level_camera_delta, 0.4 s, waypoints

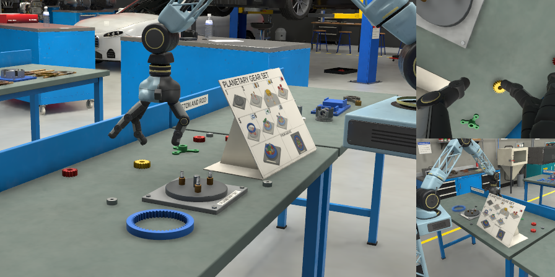R -127 387 1684, -1 100 0, -100 -1 3, 67, tips 0 -47 176, 30 125 157, 0 44 178, -30 125 157. Camera 1351, 1 22 97, 100 -3 0

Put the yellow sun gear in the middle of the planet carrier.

R452526556500498500501t500500500i500500500m500501500r500500500
